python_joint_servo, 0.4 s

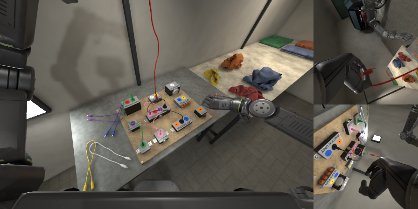R joints 3 81 -17 121 117 -23 -117, 491 -261 219, 86 13 -50, -15 99 0, 7, tips 14 26 91, 15 53 92, 5 36 63, -8 34 56, -18 33 50. L joints 97 34 -44 97 110 -62 -76, 486 15 618, 74 -57 -36, 59 81 -7, 0, tips 15 -30 89, 15 -48 91, 6 -38 53, -9 -35 47, -18 -35 42. Torso joints 819. Base. Head 0 50. Camera 130 -2 620, 64 0 -77, 0 -100 0
right.servo_j([0.059, 1.415, -0.291, 2.109, 2.041, -0.400, -2.036])
right.gripper.move(0.007)
right.move_thumb(0.014, 0.026, 0.091)
right.move_index(0.015, 0.053, 0.092)
right.move_middle(0.005, 0.036, 0.063)
right.move_ring(-0.008, 0.034, 0.056)
right.move_little(-0.018, 0.033, 0.050)
left.servo_j([1.684, 0.591, -0.763, 1.694, 1.913, -1.087, -1.329])
left.gripper.move(0.000)
left.move_thumb(0.015, -0.030, 0.089)
left.move_index(0.015, -0.048, 0.091)
left.move_middle(0.006, -0.038, 0.053)
left.move_ring(-0.009, -0.035, 0.047)
left.move_little(-0.018, -0.035, 0.042)
torso.move(0.819)
base.move(0.000, 0.000, 0.000)
head.move(0.001, 0.873)

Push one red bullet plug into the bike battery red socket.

right.servo_j([0.058, 1.415, -0.290, 2.109, 2.043, -0.400, -2.037])
right.move_index(0.014, 0.053, 0.091)
right.move_middle(0.004, 0.036, 0.062)
left.servo_j([1.692, 0.587, -0.769, 1.696, 1.902, -1.083, -1.313])
left.move_thumb(0.016, -0.045, 0.081)
left.move_index(0.018, -0.034, 0.082)
left.move_little(-0.018, -0.034, 0.043)
base.move(0.000, 0.000, -0.001)
head.move(-0.002, 0.874)
